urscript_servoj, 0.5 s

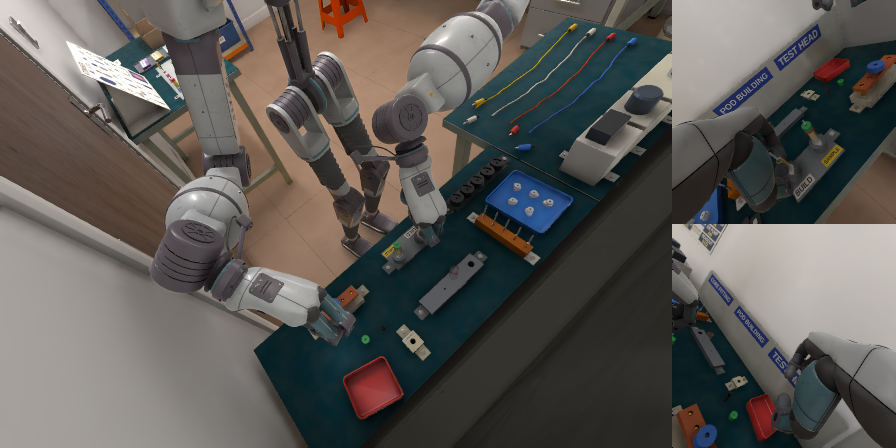R joints -6 13 46 123 57 -72 -43, 439 -528 965, 40 -4 -92, 90 23 38, 14, tips 24 34 133, 26 83 135, 8 54 93. L joints 64 13 -100 108 15 -72 75, 450 -235 843, 4 -3 -100, -85 53 -5, 0, tips 24 -44 133, 27 -70 135, 9 -56 79. Torso joints 568. Camera 612 -537 1470, -47 29 -83, 78 58 -24
servoj([-0.1059, 0.2300, 0.7944, 2.1512, 0.9942, -1.2624, -0.7567]) # right
rq_move(225) # right
set_thumb([0.024, 0.034, 0.133]) # right
set_index([0.026, 0.083, 0.135]) # right
set_middle([0.008, 0.054, 0.093]) # right
servoj([1.1111, 0.2333, -1.7368, 1.8934, 0.2678, -1.2568, 1.3105]) # left
rq_move(255) # left
set_thumb([0.024, -0.044, 0.133]) # left
set_index([0.027, -0.070, 0.135]) # left
set_middle([0.009, -0.056, 0.079]) # left
set_torso([0.568])

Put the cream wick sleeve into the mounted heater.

servoj([-0.1048, 0.2307, 0.7940, 2.1492, 0.9943, -1.2621, -0.7571]) # right
rq_move(224) # right
set_thumb([0.024, 0.033, 0.134]) # right
set_middle([0.008, 0.054, 0.094]) # right
servoj([1.1121, 0.2309, -1.7483, 1.8828, 0.2621, -1.2456, 1.3196]) # left
set_thumb([0.026, -0.054, 0.128]) # left
set_index([0.029, -0.060, 0.130]) # left
